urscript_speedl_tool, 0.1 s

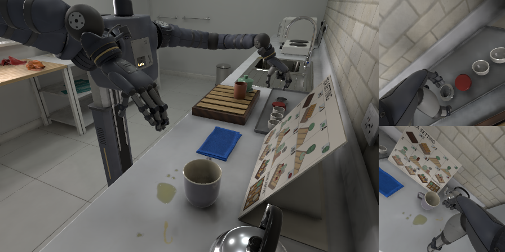R -109 240 481, 0 100 0, 92 0 -40, 96, tips 15 -12 123, 21 106 124, 4 106 125, -13 107 122, -28 104 102. L 421 367 1072, -2 100 0, -91 -2 42, 56, tips 15 -12 125, 24 -83 126, 6 -83 125, -10 -40 66, -21 -39 60. Base. Camera 1364, 0 48 88, 100 0 0

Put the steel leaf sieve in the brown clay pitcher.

speedl(in_tool([0.000, 0.000, 0.000, 0.00, 0.00, 0.00]), a=5) # right
rq_move(0) # right
set_thumb([0.000, 0.000, 0.000]) # right
set_index([0.000, 0.000, 0.000]) # right
set_middle([0.000, 0.000, 0.000]) # right
set_ring([0.000, 0.000, 0.000]) # right
set_little([0.000, 0.000, 0.000]) # right
speedl(in_tool([-0.058, -0.089, 0.101, 0.04, -0.02, 0.01]), a=5) # left
rq_move(100) # left
set_thumb([0.000, 0.011, 0.000]) # left
set_index([0.000, 0.000, 0.000]) # left
set_middle([0.000, 0.000, 0.000]) # left
set_ring([0.000, 0.000, 0.000]) # left
set_little([0.000, 0.000, 0.000]) # left
set_base([0.000, 0.000, 0.00])
